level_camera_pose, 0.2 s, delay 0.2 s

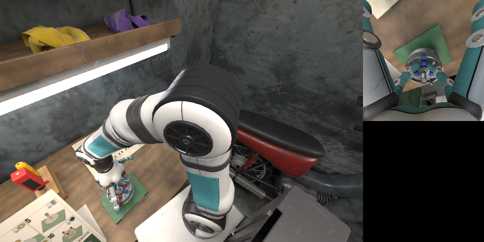R -273 637 251, 0 100 0, 82 0 -57, 153, tips 0 -119 127, 111 -37 129, 9 14 146, -69 95 129, -16 -5 146. Base. Camera 730, 0 71 70, 100 0 0
R432659313500600500582500443153t500500500i500500500m500500500r500500500l500500500 B500500500

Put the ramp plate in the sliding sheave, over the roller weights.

R432650313500600500582500443154i500501500m503502500l496498500
